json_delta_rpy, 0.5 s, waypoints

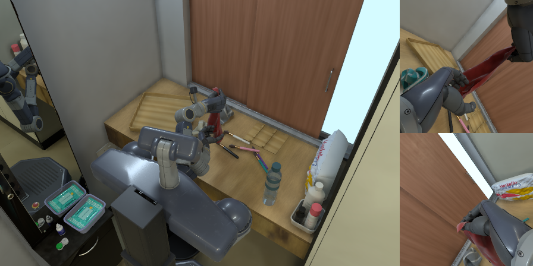R 588 192 1218, 86 46 -21, 47 -88 0, 0, tips 16 43 126, 22 53 126, 5 49 127, -12 47 122, -28 49 110. L 522 151 1039, 96 -21 -16, -22 -98 1, 50, tips 15 -15 124, 21 -79 125, 4 -80 125, -13 -80 122, -27 -81 110. Base. Camera -453 -498 2235, 55 43 -72, 60 -80 -1

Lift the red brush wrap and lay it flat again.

{"right": {"position": {"x": -0.1, "y": 0.0, "z": 0.0}, "thumb": {"thumb_x": 1.6, "thumb_y": 26.8, "thumb_z": -11.5}, "index": {"index_x": -2.2, "index_y": -16.3, "index_z": -6.1}, "middle": {"middle_x": 0.3, "middle_y": -8.6, "middle_z": -4.7}, "ring": {"ring_x": 0.0, "ring_y": 0.6, "ring_z": -0.1}, "little": {"little_x": 0.2, "little_y": 0.8, "little_z": -0.8}}, "left": {"position": {"x": 14.8, "y": -2.5, "z": -2.4}, "rotation": {"roll": 0.0, "pitch": 0.1, "yaw": 0.0}, "thumb": {"thumb_x": 0.2, "thumb_y": 0.1, "thumb_z": 0.0}, "index": {"index_x": 0.0, "index_y": -0.2, "index_z": 0.0}, "middle": {"middle_x": 0.0, "middle_y": -0.2, "middle_z": 0.0}, "ring": {"ring_x": 0.0, "ring_y": 0.2, "ring_z": 0.0}, "little": {"little_x": -0.1, "little_y": 0.0, "little_z": 0.0}}}
